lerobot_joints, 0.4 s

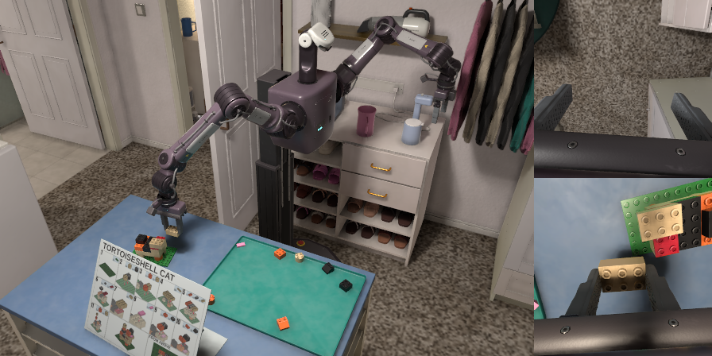R joints 5 130 -125 94 26 37 -20, -122 -651 967, 0 0 -100, -97 -23 0, 46. L joints -30 147 32 89 -78 47 126, 491 322 1168, 0 0 -100, 0 100 0, 110. Torso joints 738. Base. Camera 883 -1458 2036, -48 67 -57, 82 57 -3
{"right_j1.pos": 5.3, "right_j2.pos": 130.4, "right_j3.pos": -125.1, "right_j4.pos": 93.5, "right_j5.pos": 26.2, "right_j6.pos": 37.5, "right_j7.pos": -20.4, "right_grip.pos": 42, "left_j1.pos": -29.6, "left_j2.pos": 147.3, "left_j3.pos": 32.1, "left_j4.pos": 89.1, "left_j5.pos": -77.6, "left_j6.pos": 47.2, "left_j7.pos": 125.6, "left_grip.pos": 100, "t1.pos": 738.3, "forward.pos": 0.0, "left.pos": 0.0, "turn_left.pos": 0.0}

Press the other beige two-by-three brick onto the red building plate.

{"right_j1.pos": 13.9, "right_j2.pos": 125.7, "right_j3.pos": -135.7, "right_j4.pos": 82.2, "right_j5.pos": 30.9, "right_j6.pos": 41.8, "right_j7.pos": -27.0, "right_grip.pos": 33, "left_j1.pos": -29.8, "left_j2.pos": 147.4, "left_j3.pos": 32.1, "left_j4.pos": 89.0, "left_j5.pos": -77.5, "left_j6.pos": 47.2, "left_j7.pos": 125.5, "left_grip.pos": 100, "t1.pos": 738.3, "forward.pos": -0.1, "left.pos": 0.0, "turn_left.pos": 0.0}
